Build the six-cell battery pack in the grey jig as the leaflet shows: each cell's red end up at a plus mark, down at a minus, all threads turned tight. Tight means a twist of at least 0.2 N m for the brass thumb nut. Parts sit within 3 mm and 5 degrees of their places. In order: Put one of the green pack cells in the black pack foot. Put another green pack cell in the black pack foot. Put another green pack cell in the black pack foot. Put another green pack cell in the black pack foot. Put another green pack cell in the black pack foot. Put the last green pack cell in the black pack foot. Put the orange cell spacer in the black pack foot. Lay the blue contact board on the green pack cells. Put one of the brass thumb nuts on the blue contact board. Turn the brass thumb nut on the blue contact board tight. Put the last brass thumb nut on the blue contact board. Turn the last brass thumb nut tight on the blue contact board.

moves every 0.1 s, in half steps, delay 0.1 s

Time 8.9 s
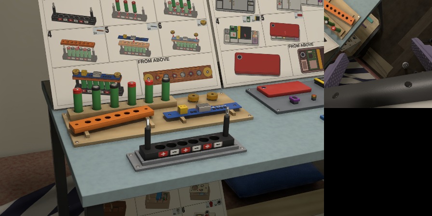C524 R414533439543589485473497404110e316536452

hold
B505499500
B517496500
B533493500
B546491500
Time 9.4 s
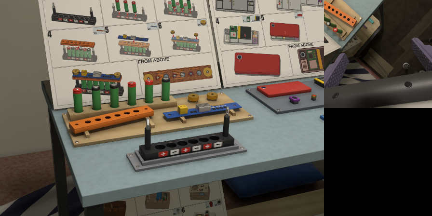C524 R417533440544589485473497404110e319536453

B552490500
B550490500
B540492500
B525495500
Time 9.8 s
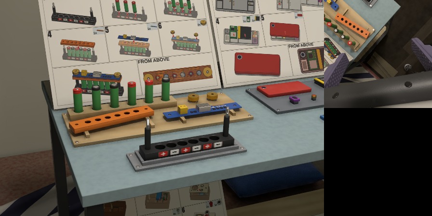C524 R438533448543589485473497404110e338536460

B509498500
hold
hold
hold
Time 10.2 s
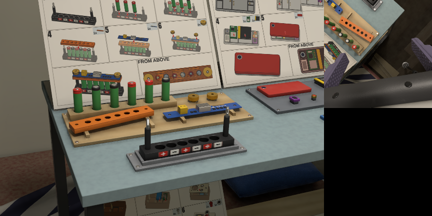C524 R442533450543589485473497404110e345536462

hold
hold
hold
R502504503500496500460
R504510507500492500460
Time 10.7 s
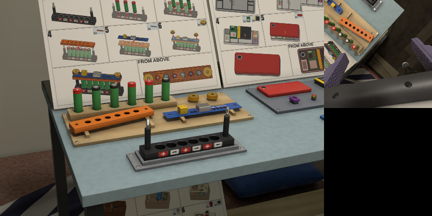C524 R442533450543589485473497404110e344536462

R507518512500486500460
R511524517500480500500
R513532525502474499460
R515538528502468499460
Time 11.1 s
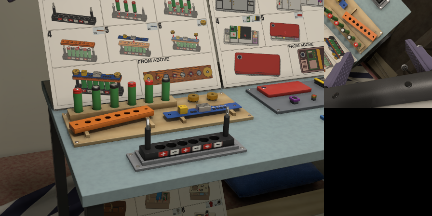C524 R444537453545589490485497401083e343536461

R515540528502466499460
R516540530502466499500
R516540530502466499500
R515542528503466501500
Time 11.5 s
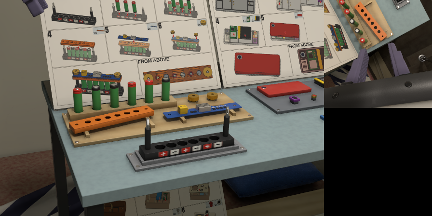C524 R447546459546589503510498400036e340536459

R514542529503466501500
R514540529502466499500
R515540531502466499500
R514540529502466499500
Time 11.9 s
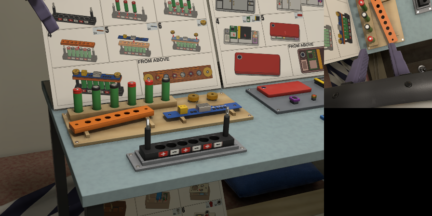C524 R451555466544589515534499406036e340534458

R515540528502468499500
R512538528502468499500
R511534526502470499500
R510530520500476500500
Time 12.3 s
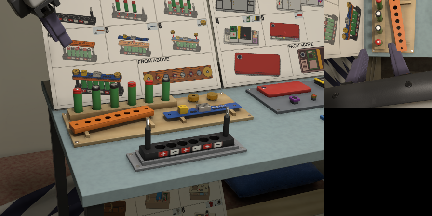C524 R454563472539588526556499417036e342532459

R508520514501484502500
R504512510503490501500
hold
R500502500500498500500
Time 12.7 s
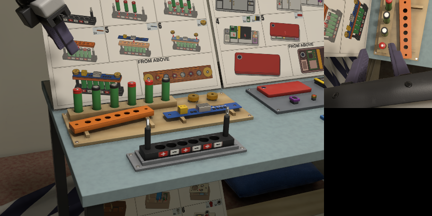C524 R455567475536588531565500424036e345530461

hold
hold
R506514501
R511532503499500498500
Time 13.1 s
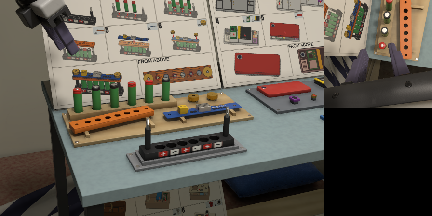C524 R455568475536588531565500424036e345529461

R518556503
R522570505499500498500
R519564504
R513552502
